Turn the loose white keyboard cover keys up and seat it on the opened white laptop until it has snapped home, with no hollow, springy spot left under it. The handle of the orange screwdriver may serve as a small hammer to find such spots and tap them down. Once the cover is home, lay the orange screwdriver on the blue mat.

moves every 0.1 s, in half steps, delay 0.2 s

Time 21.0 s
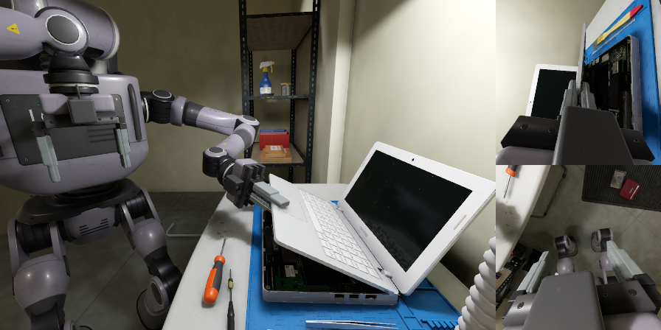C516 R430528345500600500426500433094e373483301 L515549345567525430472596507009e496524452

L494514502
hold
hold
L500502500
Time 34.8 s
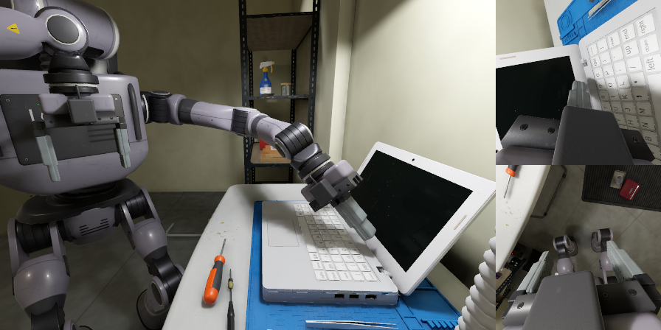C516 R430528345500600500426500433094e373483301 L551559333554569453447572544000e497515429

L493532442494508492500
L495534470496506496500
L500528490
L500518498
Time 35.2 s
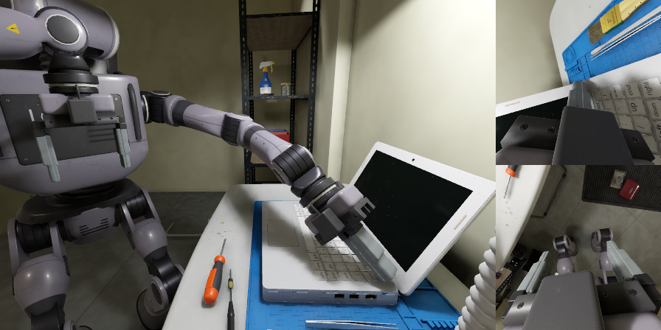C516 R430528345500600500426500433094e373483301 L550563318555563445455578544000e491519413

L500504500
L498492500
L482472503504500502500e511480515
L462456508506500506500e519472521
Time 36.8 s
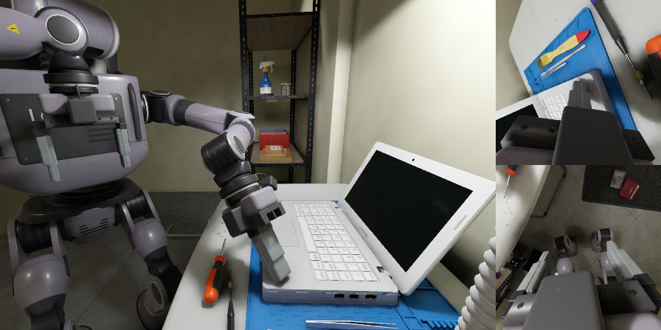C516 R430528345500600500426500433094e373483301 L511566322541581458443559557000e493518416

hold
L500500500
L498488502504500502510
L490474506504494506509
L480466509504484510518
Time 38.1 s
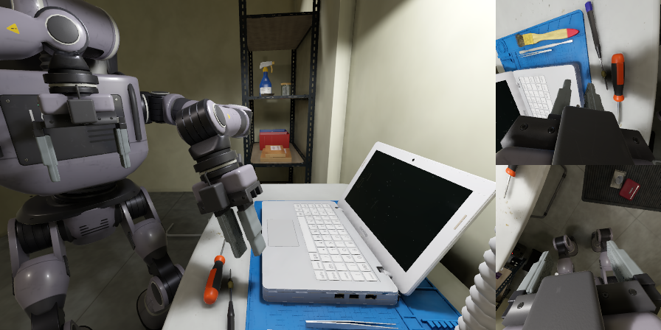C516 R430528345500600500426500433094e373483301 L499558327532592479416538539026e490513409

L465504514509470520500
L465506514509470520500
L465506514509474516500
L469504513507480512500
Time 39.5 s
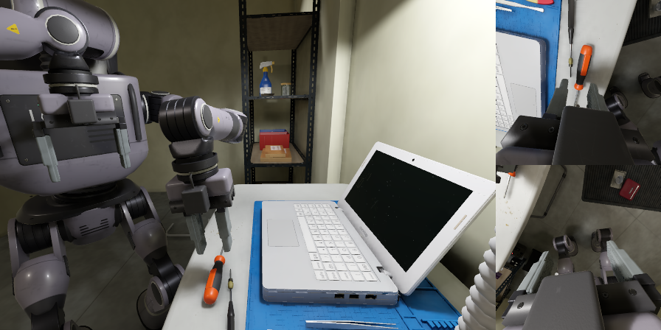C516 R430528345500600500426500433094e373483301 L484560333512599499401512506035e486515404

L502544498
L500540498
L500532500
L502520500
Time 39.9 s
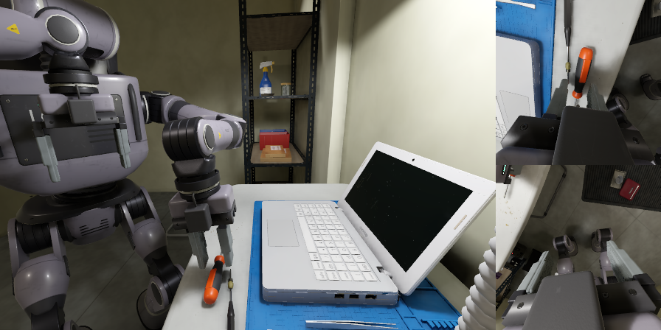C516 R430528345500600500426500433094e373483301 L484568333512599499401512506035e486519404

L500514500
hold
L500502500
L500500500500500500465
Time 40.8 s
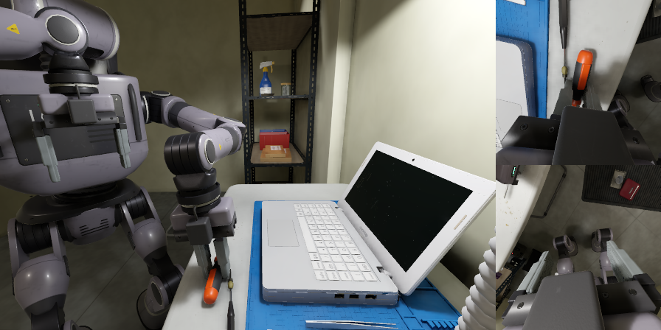C516 R430528345500600500426500433094e373483301 L484573332512599499401512506021e485521404

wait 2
L500486500
L502470502e508478504
L511452515500494500500e516472511
L521444527500490500500
L528450539500482500500
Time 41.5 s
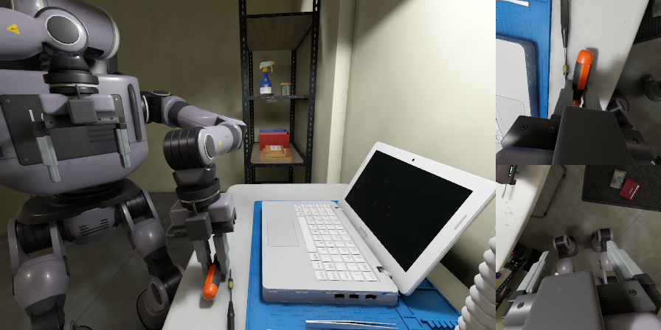C516 R430528345500600500426500433094e373483301 L484571333512599499401512506021e486519404

L532462546500476500500
L534480550500470500500
L534494548500466500500
L534500548502464500500
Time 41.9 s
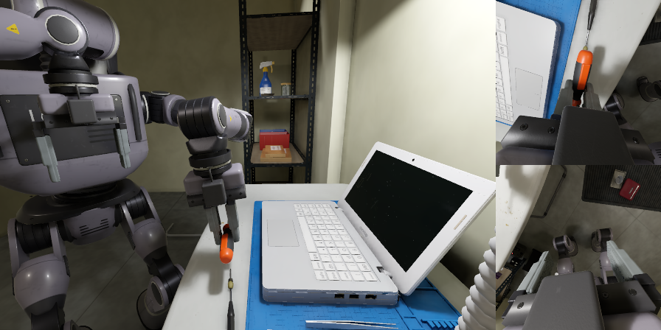C516 R430528345500600500426500433094e373483301 L489560341512599501401512493021e491515411

L534500548500464500500
L534500548500464500500
L534500550500464500500
L534500548500464502500
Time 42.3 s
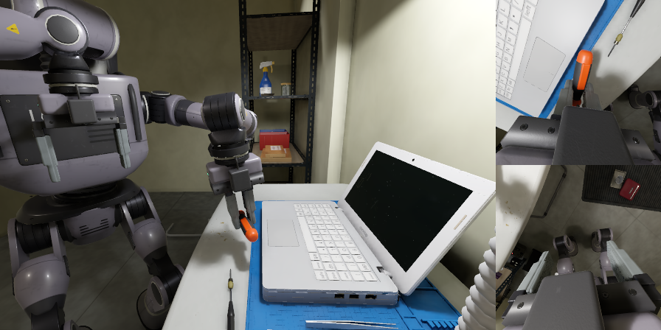C516 R430528345500600500426500433094e373483301 L497559351512599504406512468021e494516420

L532500548500464502500
L532500548502464500500e510494539
L534500548502464500500
L534500548500464500500
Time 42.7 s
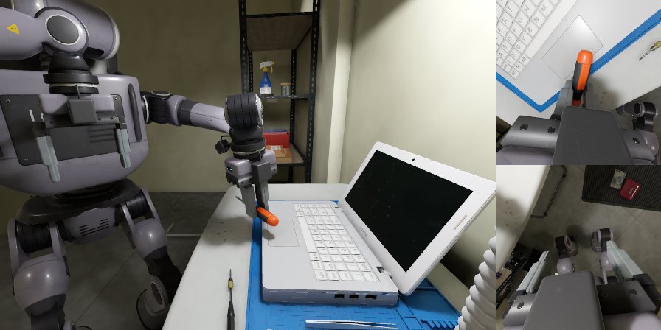C516 R430528345500600500426500433094e373483301 L503559361510599506417512446021e497517429

L532500548500464500500
L534500548500464500500
L534500548500464500500
L534500550502464500500
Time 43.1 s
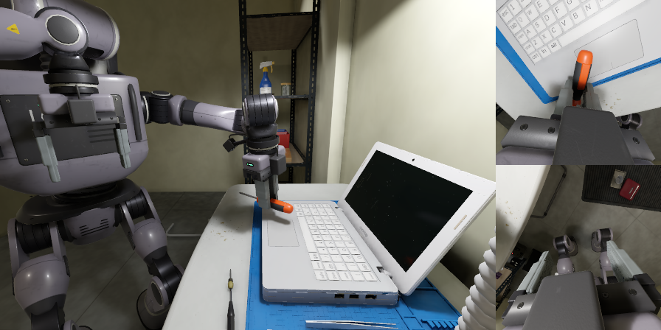C516 R430528345500600500426500433094e373483301 L510559372507599510437512423021e498516437

L532500550502464500500
L532500548500464498500
L534500548500464498500
L534506548500466500500
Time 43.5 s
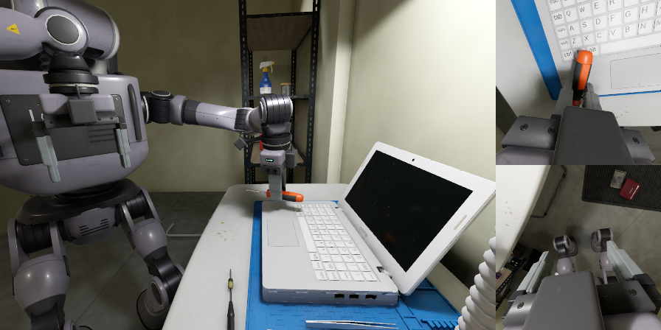C516 R430528345500600500426500433094e373483301 L517559382505599512457513411021e499516445

L532514548500470500500
L532528546500476500500
L530540541500482500500
L519546527500488500500
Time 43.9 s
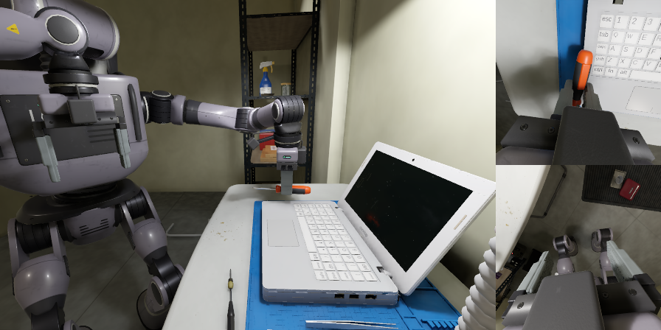C516 R430528345500600500426500433094e373483301 L525560394502599513485513402021e498516453

L509546512e498506508
L502534502
L500520500
hold
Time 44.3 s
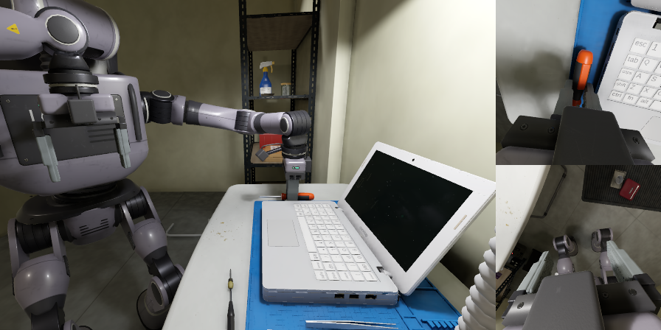C516 R430528345500600500426500433094e373483301 L529570400500599513494513401021e497518457

hold
L500504500
hold
L500504500500500500510
L500504500500500500509
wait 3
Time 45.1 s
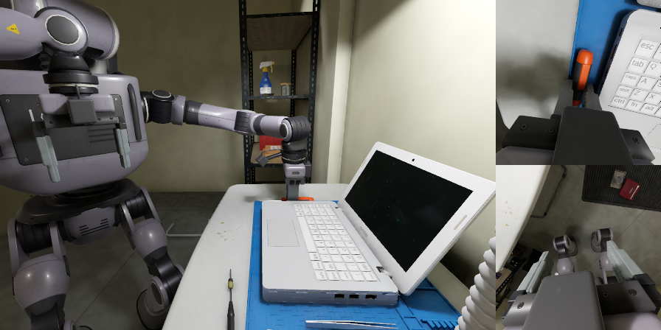C516 R430528345500600500426500433094e373483301 L529572400501599513494513401021e497518457

hold
L500498500
L500492500
L500482500
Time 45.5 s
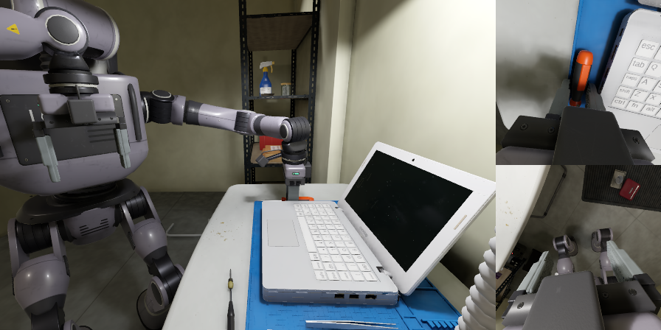C516 R430528345500600500426500433094e373483301 L529573400501599513494513401030e497519458

L498468500
L492460500500500500507
L480456501
L470454503500500500516
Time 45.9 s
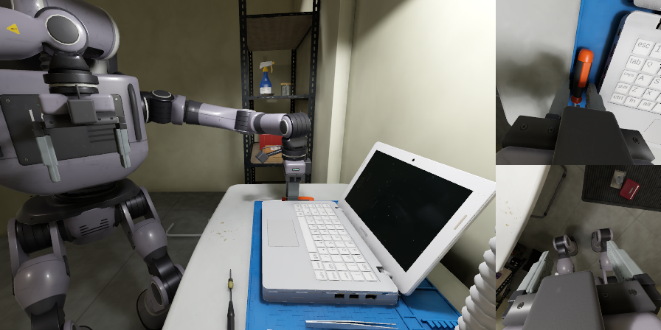C516 R430528345500600500426500433094e373483301 L529569400501599513494513401030e497517458

L462452504
L456452504500500502520
L462462502
L472472503
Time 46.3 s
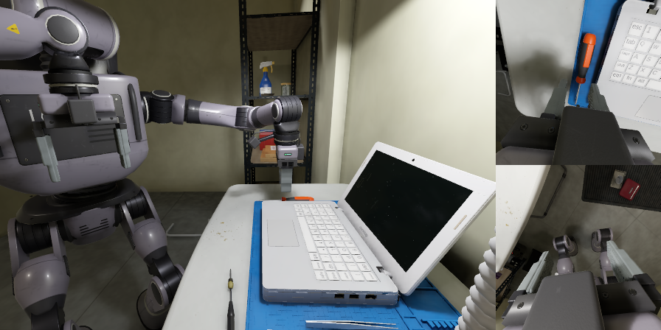C516 R430528345500600500426500433094e373483301 L522559400501599513494513401046e497515460

L486486501
hold
hold
hold
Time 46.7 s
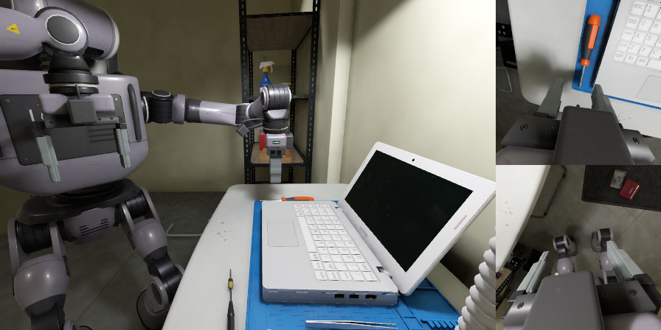C516 R430528345500600500426500433094e373483301 L516552401500599513494513401050e497513461

hold
hold
hold
hold
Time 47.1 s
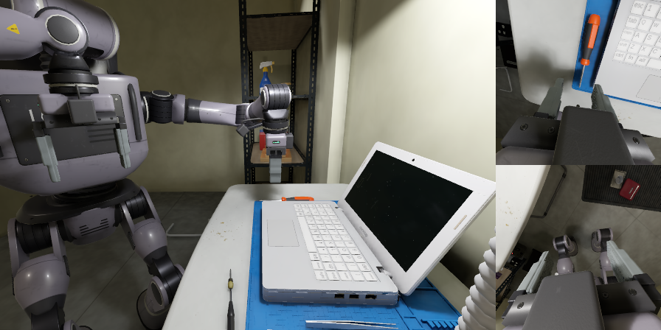C516 R430528345500600500426500433094e373483301 L516552401500599513494513401050e497513461

hold
hold
hold
hold
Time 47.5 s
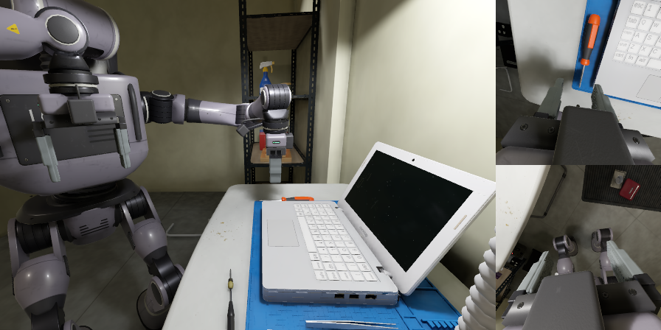C516 R430528345500600500426500433094e373483301 L516552401500599513494513401050e497513461

done
